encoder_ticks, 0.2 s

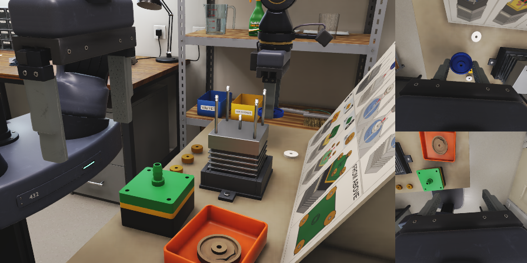R joints -15 18 -3 91 -19 76 13, 450 -189 177, 0 0 -100, 10 -99 0, 96. L joints -29 37 -43 86 4 62 -3, 515 246 83, 0 0 -100, 10 -99 0, 51. Torso joints 453. Camera 691 -430 301, -42 83 -37, 89 46 0
1872,2254,2018,3086,1830,2915,2192,96,1721,2468,1564,3028,2099,2753,2013,51,453

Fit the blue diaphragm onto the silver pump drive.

1873,2254,2018,3085,1830,2915,2192,96,1681,2428,1548,2966,2076,2861,2035,49,453
